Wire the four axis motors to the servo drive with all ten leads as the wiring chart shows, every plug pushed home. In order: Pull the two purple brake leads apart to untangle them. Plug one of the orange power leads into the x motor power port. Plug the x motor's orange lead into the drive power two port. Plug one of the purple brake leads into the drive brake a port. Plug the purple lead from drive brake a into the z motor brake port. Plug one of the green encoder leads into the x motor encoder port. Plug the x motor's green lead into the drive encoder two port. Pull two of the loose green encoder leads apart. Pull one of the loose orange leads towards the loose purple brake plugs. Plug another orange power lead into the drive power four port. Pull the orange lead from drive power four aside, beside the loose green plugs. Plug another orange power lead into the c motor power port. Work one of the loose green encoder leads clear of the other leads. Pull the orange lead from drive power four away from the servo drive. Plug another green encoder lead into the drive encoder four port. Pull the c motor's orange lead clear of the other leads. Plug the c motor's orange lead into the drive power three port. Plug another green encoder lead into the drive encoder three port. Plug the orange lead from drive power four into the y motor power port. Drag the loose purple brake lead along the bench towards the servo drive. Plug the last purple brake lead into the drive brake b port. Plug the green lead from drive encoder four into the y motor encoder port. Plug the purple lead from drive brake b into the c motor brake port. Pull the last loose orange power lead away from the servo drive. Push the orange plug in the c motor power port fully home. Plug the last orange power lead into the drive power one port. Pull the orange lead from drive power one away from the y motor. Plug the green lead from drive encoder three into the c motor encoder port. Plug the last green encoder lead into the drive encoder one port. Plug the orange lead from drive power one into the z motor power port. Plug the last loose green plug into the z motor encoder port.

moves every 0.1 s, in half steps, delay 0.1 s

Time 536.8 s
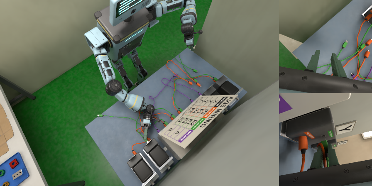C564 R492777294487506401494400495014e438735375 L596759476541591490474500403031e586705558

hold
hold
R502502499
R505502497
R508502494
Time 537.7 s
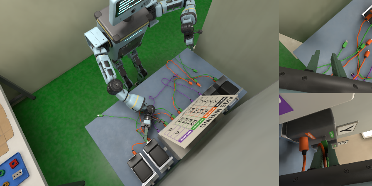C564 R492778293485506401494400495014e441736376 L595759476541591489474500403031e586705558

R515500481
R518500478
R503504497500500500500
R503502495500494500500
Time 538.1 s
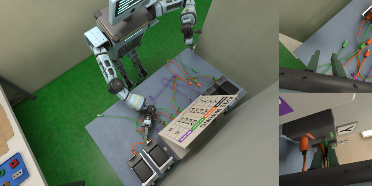C564 R493778293484506402494400495014e442736377 L595759476541591489474500403031e586705558

R501502494500494500500
hold
hold
R506498493
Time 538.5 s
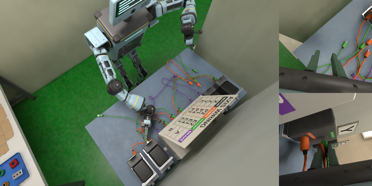C564 R493778293486506401494400495014e440736376 L595759476541591490474500403031e586705558

hold
R500496498498496500500
R498496501
R495496503498498501500
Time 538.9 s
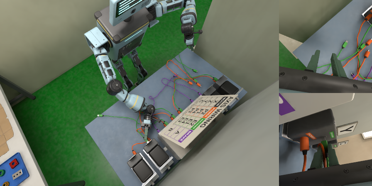C564 R492778293487506401494400495014e439736375 L596759476541591490474500403031e586705558

R497494505495500505500
R498492501494500507500
R500496500494502509500
R500496500
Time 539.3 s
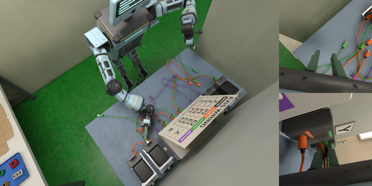C564 R492777294486501401499400499014e439736376 L595759476541591490474500403031e586705558

hold
hold
hold
R500500498
R503500495
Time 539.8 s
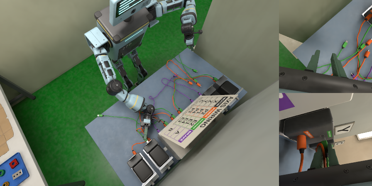C564 R492776294486500401500400500014e439736376 L595759476541591490474500403031e586705558

R506502493500498500500
R506500493
R506500493
R508500492
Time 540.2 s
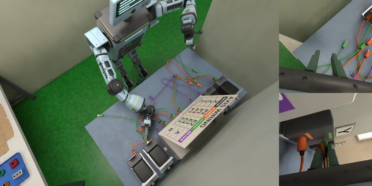C564 R492777292486500401500400500014e441737376 L596759476541591490474500403031e586705558

R510496492
R511496490498498500500
R511496490
R511496488
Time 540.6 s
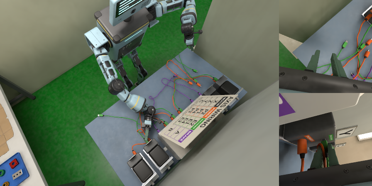C564 R494777291486500401500400500014e443738378 L595759476541591490474500403031e586705558

R514496487500496500500
R514496483
R516496483
R517496480
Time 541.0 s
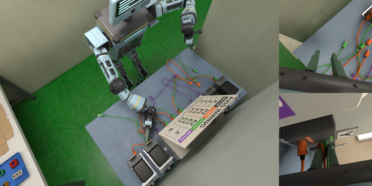C564 R494777291486500401500400500014e445738379 L595759476541591489474500403031e586705558

R517496482498492500500
R503504497502498500500
hold
hold
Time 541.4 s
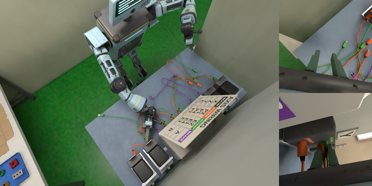C564 R494777290484500401500400500014e446739379 L595759476541591490474500403031e586705558

hold
hold
hold
hold
R503504497502498500516
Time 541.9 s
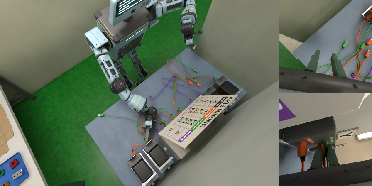C564 R494777290485500401500400500014e446739380 L595759476541591490474500403031e586705558

hold
hold
hold
hold
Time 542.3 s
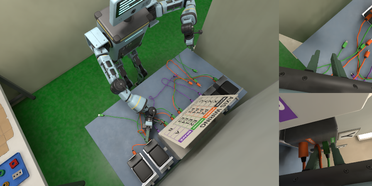C564 R495778290485501401500400499030e446739380 L596759476541591490474500403031e586705558

hold
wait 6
R501500502
R502498507
R502498509
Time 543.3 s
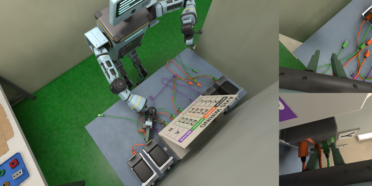C564 R495777290485501401500400499030e445738379 L596759476541591490474500403031e586705558

R501498511
R501498511
R501498511
R503500511
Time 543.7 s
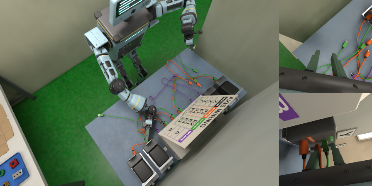C564 R495777292485501401500400499030e444738378 L595759476541591490474500403031e586705558

R503498511
R503498511
R503498511
R503500511
